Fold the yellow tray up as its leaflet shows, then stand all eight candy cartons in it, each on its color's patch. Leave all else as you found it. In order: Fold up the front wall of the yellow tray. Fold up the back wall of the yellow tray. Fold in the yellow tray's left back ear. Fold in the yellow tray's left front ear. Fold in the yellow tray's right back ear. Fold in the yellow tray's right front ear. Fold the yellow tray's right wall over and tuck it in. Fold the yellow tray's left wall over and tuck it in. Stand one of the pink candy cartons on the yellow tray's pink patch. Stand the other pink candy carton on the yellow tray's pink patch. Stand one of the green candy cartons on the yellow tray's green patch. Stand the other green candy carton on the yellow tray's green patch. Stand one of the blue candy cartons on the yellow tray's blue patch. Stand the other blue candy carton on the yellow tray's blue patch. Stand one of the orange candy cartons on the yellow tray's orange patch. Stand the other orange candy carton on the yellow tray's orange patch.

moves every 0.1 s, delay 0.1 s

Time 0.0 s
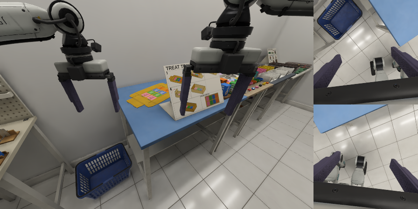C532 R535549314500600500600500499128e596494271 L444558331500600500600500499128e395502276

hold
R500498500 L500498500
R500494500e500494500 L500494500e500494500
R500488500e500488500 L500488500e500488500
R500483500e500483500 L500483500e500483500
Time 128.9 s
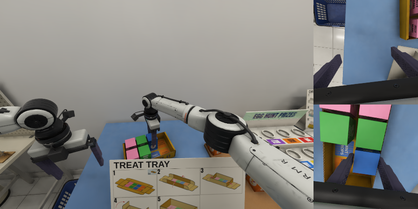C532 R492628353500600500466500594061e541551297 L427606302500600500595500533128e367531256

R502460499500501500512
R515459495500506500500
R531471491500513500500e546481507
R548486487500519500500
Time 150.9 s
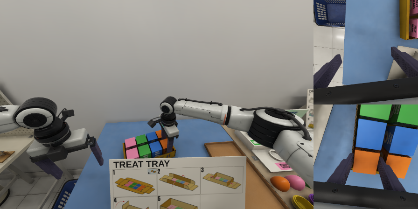C532 R512626341501600500466500594061e573548298 L427606302500600500595500533128e367531256

R506456501
R511453502499500500540e509475498
R519454504499500500540e514475496
R524458504500500500540e518478494
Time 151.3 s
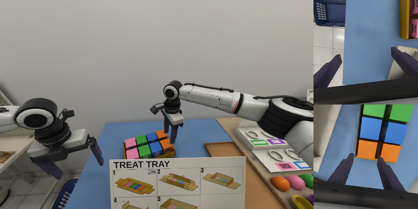C532 R516607341500600500467500594061e576541298 L427606302500600500595500533128e367531256

R525464504500500500540
R522470504499500500540
R513483502499500500527
hold
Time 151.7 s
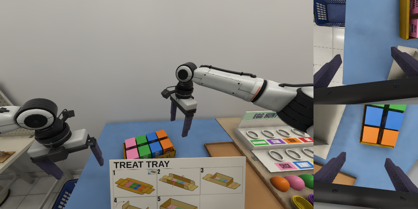C532 R525593343500600500466500594101e583533295 L427606302500600500595500533128e367531256

R500500500
R500500500
hold
hold
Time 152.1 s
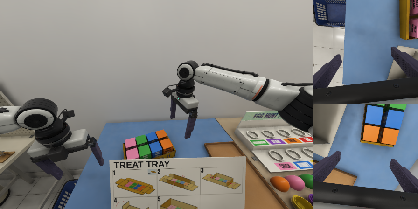C532 R526592343500600500466500594128e583532295 L427606302500600500595500533128e367531256

hold
hold
hold
hold
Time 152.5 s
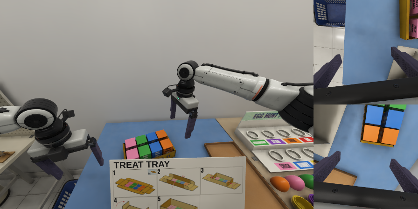C532 R526592343500600500466500594128e583532295 L427606302500600500595500533128e367531256

hold
hold
hold
hold
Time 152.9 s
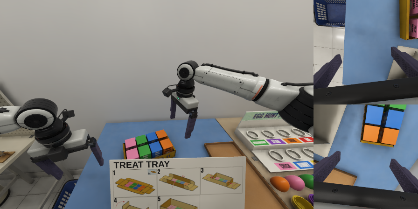C532 R526592343500600500466500594128e583532295 L427606302500600500595500533128e367531256

done
